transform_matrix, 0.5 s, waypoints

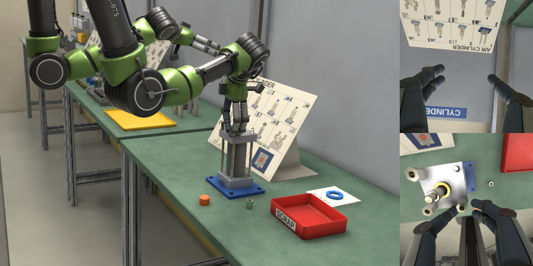R 539 -29 195, 0 0 -100, -4 -100 0, 22, tips 0 -22 146, 12 17 146, -12 17 147. L 619 279 372, 92 0 -40, 0 100 1, 80, tips 0 49 146, 12 -48 147, -12 -48 147. Base. Camera -94 -1102 569, 42 85 -30, 90 -43 4
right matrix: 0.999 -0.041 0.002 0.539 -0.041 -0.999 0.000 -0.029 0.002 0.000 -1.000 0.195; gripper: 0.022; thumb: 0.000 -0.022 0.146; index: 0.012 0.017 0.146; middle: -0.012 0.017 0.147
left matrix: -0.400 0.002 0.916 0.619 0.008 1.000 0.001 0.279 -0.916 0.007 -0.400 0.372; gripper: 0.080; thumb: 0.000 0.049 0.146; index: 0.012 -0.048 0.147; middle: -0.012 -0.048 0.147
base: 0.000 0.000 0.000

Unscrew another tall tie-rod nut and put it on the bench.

right matrix: 0.999 -0.039 0.003 0.536 -0.039 -0.999 0.000 -0.032 0.003 0.000 -1.000 0.195; gripper: 0.018; thumb: 0.000 -0.018 0.145
left matrix: -0.399 0.002 0.917 0.618 0.008 1.000 0.001 0.279 -0.917 0.008 -0.399 0.373
